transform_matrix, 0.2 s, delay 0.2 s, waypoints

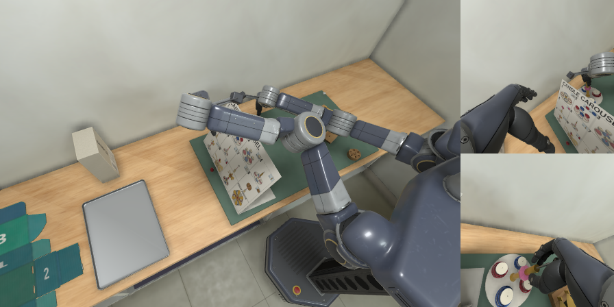R 680 -33 162, 0 0 -100, 72 -70 0, 21, tips 15 29 124, 24 64 126, 6 65 125, -10 40 65, -21 39 58. L 601 291 417, 2 -23 -97, -93 35 -10, 96, tips 15 12 123, 21 -106 124, 4 -106 125, -13 -107 122, -28 -104 102. Base. Camera 198 537 981, 39 -33 -86, -60 -80 4
right matrix: 0.697 0.717 -0.003 0.680 0.717 -0.697 -0.003 -0.033 -0.004 0.000 -1.000 0.162; gripper: 0.021; thumb: 0.015 0.029 0.124; index: 0.024 0.064 0.126; middle: 0.006 0.065 0.125; ring: -0.010 0.040 0.065; little: -0.021 0.039 0.058
left matrix: -0.365 -0.931 0.021 0.601 -0.908 0.351 -0.230 0.291 0.207 -0.103 -0.973 0.417; gripper: 0.096; thumb: 0.015 0.012 0.123; index: 0.021 -0.106 0.124; middle: 0.004 -0.106 0.125; ring: -0.013 -0.107 0.122; little: -0.028 -0.104 0.102
base: 0.000 0.000 0.000

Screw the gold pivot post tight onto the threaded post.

right matrix: 0.023 1.000 -0.004 0.680 1.000 -0.023 -0.004 -0.033 -0.004 -0.004 -1.000 0.161; index: 0.024 0.065 0.126; ring: -0.010 0.041 0.065; little: -0.021 0.039 0.059
left matrix: -0.362 -0.932 0.016 0.601 -0.909 0.349 -0.229 0.291 0.208 -0.097 -0.973 0.417
